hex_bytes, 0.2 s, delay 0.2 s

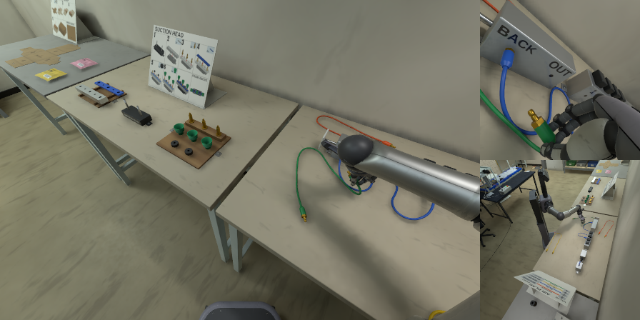R 352 471 328, 6 100 -3, 95 -5 31, 9, tips 12 28 105, 20 52 105, 5 47 105, -8 36 47. Base. Head 0 49. Camera 1385, 0 75 66, 100 0 0

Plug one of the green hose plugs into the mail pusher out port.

8518AF8248077E3A56FFF7FF8187F8800800800800800800800800800800800800800800
